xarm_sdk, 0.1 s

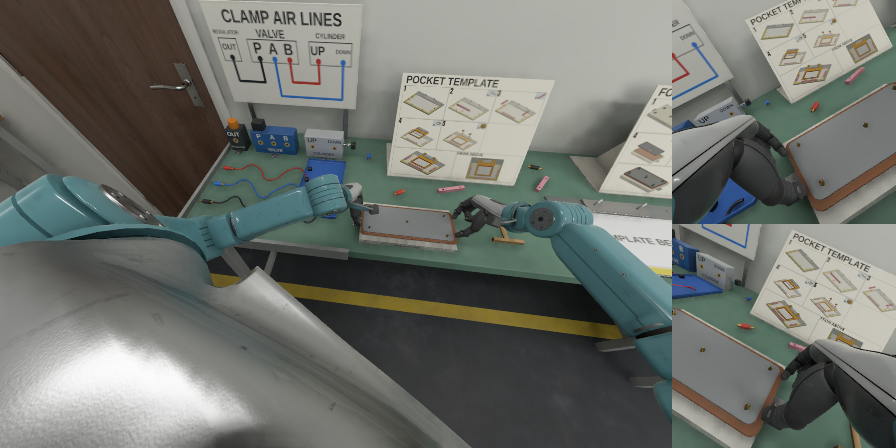R 602 6 40, -14 29 -95, 86 51 3, 29, tips 15 16 125, 15 77 125, 7 43 74. L 466 237 42, 18 -24 -95, -86 -51 -3, 29, tips 15 -16 124, 15 -77 126, 7 -43 74. Base. Head 38 54. Camera 114 45 536, 46 36 -81, 62 -78 0
right.set_servo_cartesian([602.3, 6.4, 39.7, 178.3, -18.5, 121.1])
right.set_gripper_position(254)
right.move_thumb(15.2, 16.3, 124.5)
right.move_index(15.1, 76.9, 125.3)
right.move_middle(6.6, 43.1, 74.1)
left.set_servo_cartesian([465.6, 237.2, 41.7, -178.0, -17.4, -60.0])
left.set_gripper_position(255)
left.move_thumb(15.2, -16.4, 124.4)
left.move_index(14.9, -76.9, 125.7)
left.move_middle(6.7, -43.5, 73.7)
base.move(0.0, 0.0, 0.0)
head.move(38.3, 54.1)

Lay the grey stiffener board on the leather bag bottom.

right.set_servo_cartesian([601.8, 8.4, 40.7, 178.8, -17.9, 120.9])
right.set_gripper_position(112)
right.move_thumb(16.2, 30.3, 122.5)
right.move_index(16.1, 63.9, 123.3)
right.move_middle(6.6, 43.1, 71.1)
left.set_servo_cartesian([468.2, 235.3, 39.7, -178.4, -18.0, -59.3])
left.set_gripper_position(209)
left.move_thumb(15.2, -18.4, 124.4)
left.move_index(14.9, -73.8, 125.7)
left.move_middle(6.6, -43.5, 73.0)
head.move(38.2, 54.0)
